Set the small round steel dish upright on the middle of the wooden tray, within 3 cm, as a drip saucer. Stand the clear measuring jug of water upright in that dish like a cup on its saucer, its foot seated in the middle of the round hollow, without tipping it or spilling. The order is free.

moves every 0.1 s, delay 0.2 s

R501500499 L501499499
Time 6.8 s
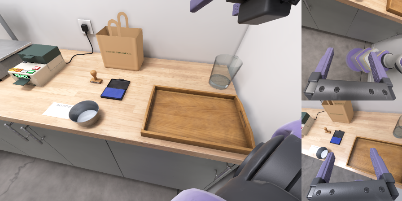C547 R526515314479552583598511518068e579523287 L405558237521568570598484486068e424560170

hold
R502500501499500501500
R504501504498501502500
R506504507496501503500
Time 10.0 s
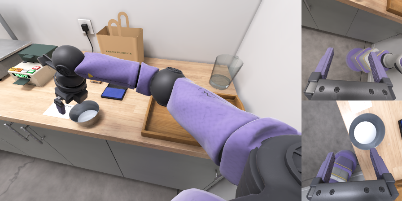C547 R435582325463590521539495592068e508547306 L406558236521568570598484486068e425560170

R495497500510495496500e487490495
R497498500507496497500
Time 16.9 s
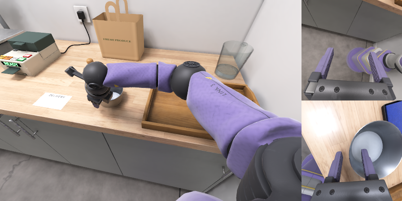C547 R453595338472588538538474589036e522550309 L407557234521568570598484486068e424567175

R501499500
R501499500500500500464
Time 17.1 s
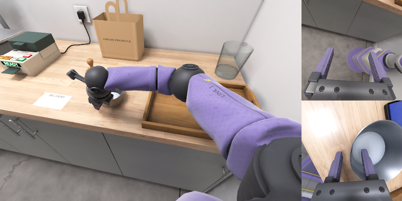C547 R453596338472588538538474589036e522550309 L407557234521568570598484486068e424567175

hold
hold
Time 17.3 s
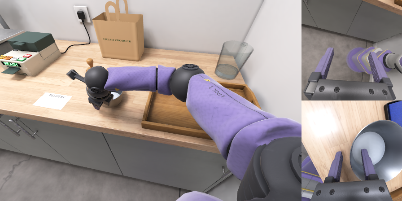C547 R453596338472588538538474589036e522550309 L407557234521568570598484486068e424567175

hold
hold
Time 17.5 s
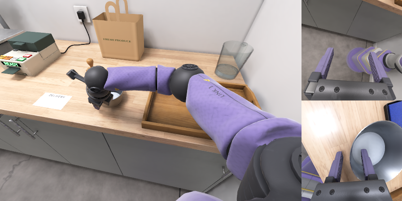C547 R453596338472588538538474589020e522550309 L407557234521568570598484486068e424567175

hold
R502495499
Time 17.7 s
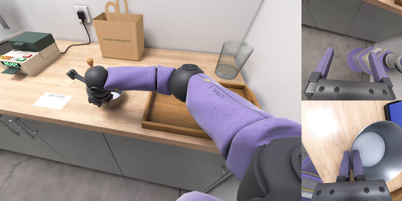C547 R453596338472588538538474589005e522550309 L407557234521568570598484486068e424567175

R502487499
R505479499
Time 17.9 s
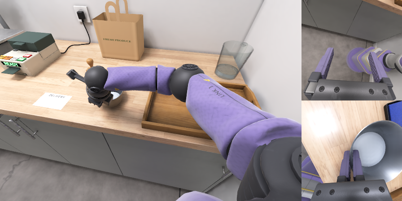C547 R453596338472588538538474589005e522549309 L407557234521568570598484486068e424567175

R510472499
R514471498
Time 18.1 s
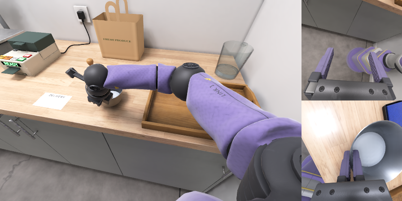C547 R453592338472588538538474589005e523547310 L407557234521568570598484486068e424567175

R516477498
R513486498
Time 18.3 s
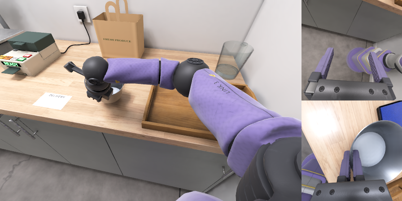C547 R456586338471588538538474589005e526545311 L407557234521568570598484486068e424567175

R507494499
hold
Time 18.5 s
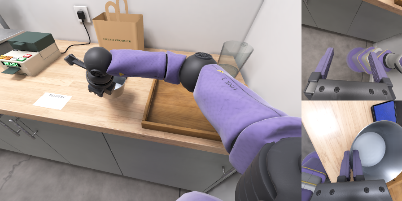C547 R458582338471588538538474589005e528543311 L407557234521568570598484486068e424567175

hold
hold
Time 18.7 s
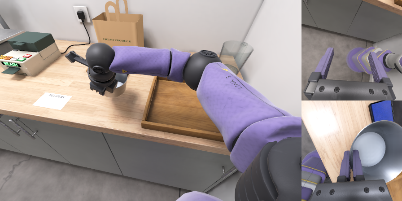C547 R459581337472588538538474589005e528543311 L407557234521568570598484486068e424567175

R510499500500504500500
R520499500500508500500
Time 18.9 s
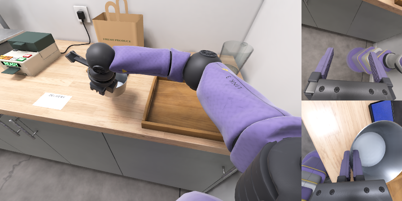C547 R459581337472588538538474589005e529543311 L407557234521568570598484486068e424567175

R529499501500512500500
R535500502500515500500
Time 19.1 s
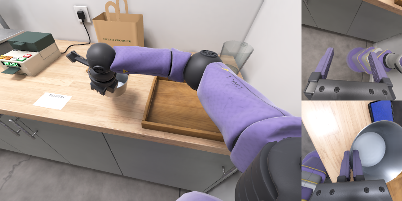C547 R462581338473588539542474587005e532543311 L407557234521568570598484486068e424567175

R539500502500517500500
R540499502500517500500
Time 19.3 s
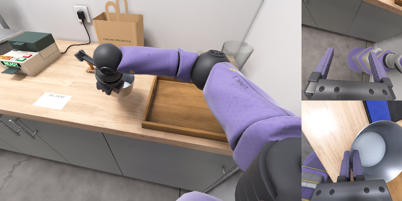C547 R469581338477588542550474582005e537543311 L407557234521568570598484486068e424567175

R540499501500517499500
R540500501500518499500
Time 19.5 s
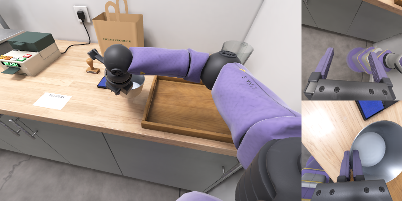C547 R477581338482588544561474575005e543543310 L407557234521568570598484486068e424567175

R540500502500518500500
R541499502500517500500
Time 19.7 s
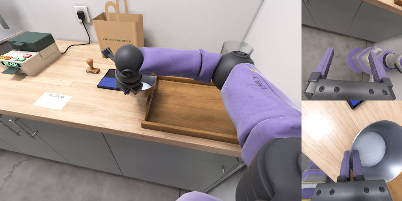C547 R486581338489588546570474566004e548543309 L406557234521568570598484486068e424567175

R541499501500517499500
R540500501500518500500
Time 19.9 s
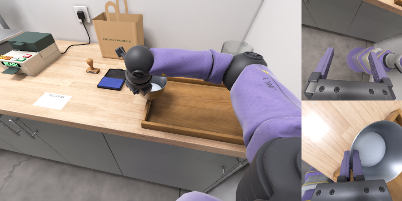C547 R494581338495588547578474556005e554543307 L406557234521568570598484486068e423567175

R540500501500518500500
R540499501499517499500
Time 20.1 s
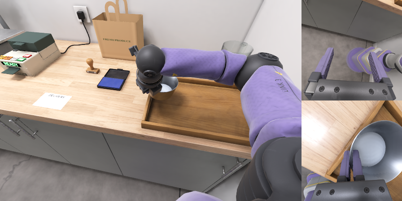C547 R503581339501588548585474546005e559542305 L406557234521568570598484486068e423567175

R540499501499517499500
R540499500500517500500
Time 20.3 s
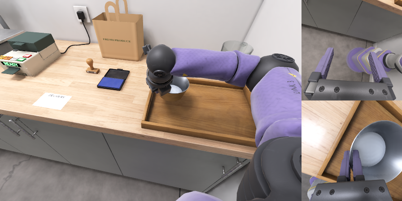C547 R512581339508588547591474534005e564541302 L406557234521568570598484486068e423567175

R540499500501517500500
R539501500500517499500
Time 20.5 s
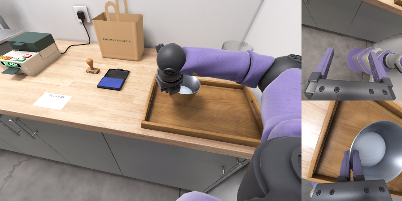C547 R520581339514588545594474522005e569540299 L406557235521568570598484486068e423567175

R533509500500515499500
R525517500500511500500
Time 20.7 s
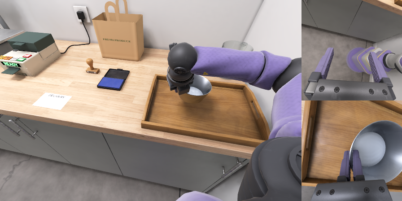C547 R529581339519588543596474509005e573539296 L406557235521568570598484486068e423567176

R514522499500506500500
R505524498
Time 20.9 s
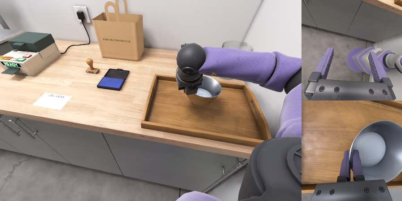C547 R536584339524588540597474499005e575539294 L406557235521568570598484486068e423567176

R501519499
R500511499500500500525
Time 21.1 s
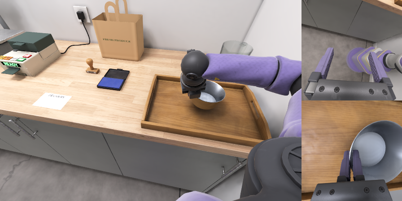C547 R538590339525588540597474495005e575540293 L406557235521568570598484486068e423567176

R500504498
hold
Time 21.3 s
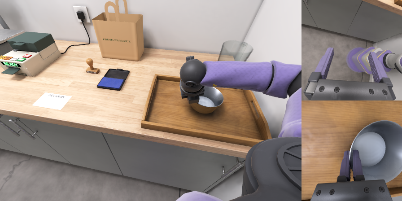C547 R538593339525588540597474495005e574540294 L406557235521568570598484486068e423567175

hold
hold
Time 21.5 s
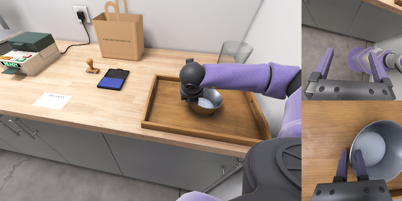C547 R538594339525588539597474495028e575540294 L406557235521568570598484486068e423567176

R501500500
hold
hold
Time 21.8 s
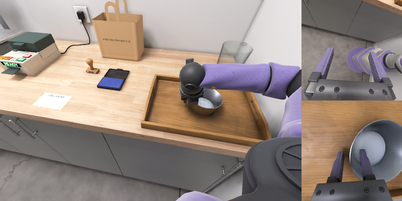C547 R538594339525588539597474495030e574540294 L406557235521568570598484486068e423567176

hold
hold
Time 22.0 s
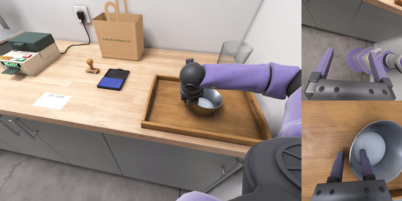C547 R538594339525588539597474495030e574540294 L406557235521568570598484486068e423567176

R500499499
R499499499
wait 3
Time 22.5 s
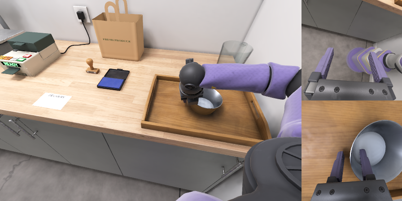C547 R538594339525588539597474495030e574541294 L406557235521568570598484486068e423567176

R499487496500500500506
R498473495
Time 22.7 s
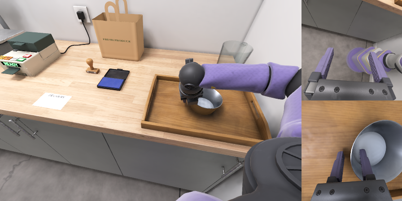C547 R538594339525588539597474495030e574541294 L406557235521568570598484486068e423567176

R502463501501500500500
R508458509502500501500
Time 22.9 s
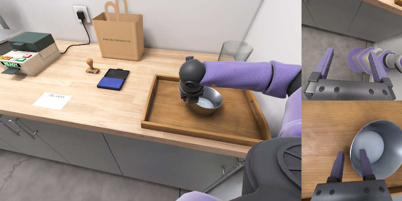C547 R537588338525588540597474495034e575539293 L406557235521568570598484486068e423567175

R516463521503499501500
R523471532504499501500
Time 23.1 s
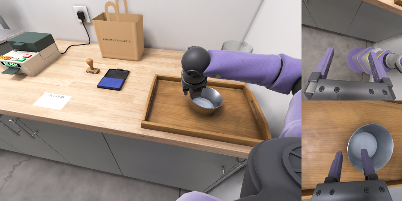C547 R539579340525588541597475495036e576537293 L406557235521568570598484486068e423567176

R527475536505499502500
R528476537506499502500
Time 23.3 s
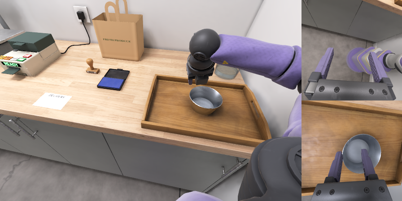C547 R544572347524587543597476495036e577536292 L406557235521568570598484486068e423567176

R528475537506499502500
R528476537506498502500
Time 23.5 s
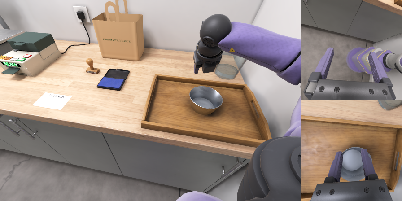C547 R550567355522586547597478495036e577536291 L406557235521568570598484486068e423567176

R529479538508498502500
R531482537511498503500
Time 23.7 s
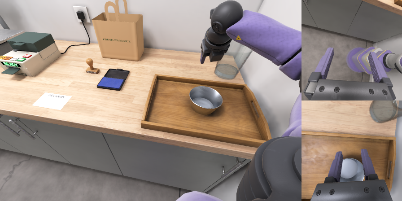C547 R556562363519584550598480496036e575535293 L406557235521568570598484486068e423567176

R532487534513497504500
R532492530515497504500
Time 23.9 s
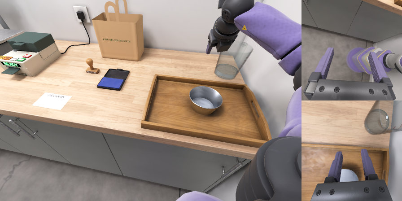C547 R563558371517581557598483496036e574535294 L406557235521568570598484486068e423567175

R530497525515497505500
R527499521514496505500
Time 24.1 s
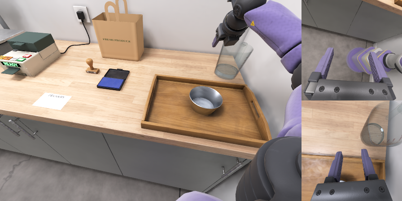C547 R570557378512575565599486497036e574535294 L406557235521568570598484486068e423567175

R522500516512497504500
R516500511510499502500
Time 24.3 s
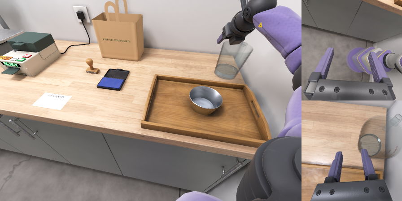C547 R575557383507568573600491499036e574536294 L406557235521568570598484486068e423567175

R509499505506500501500
hold
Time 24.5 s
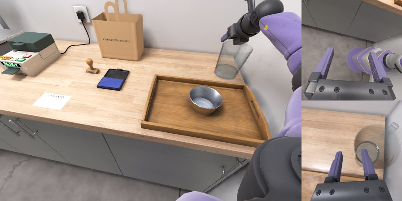C547 R579557386505563578600493499036e574536294 L406557235521568570598484486068e423567175

L500500498
hold
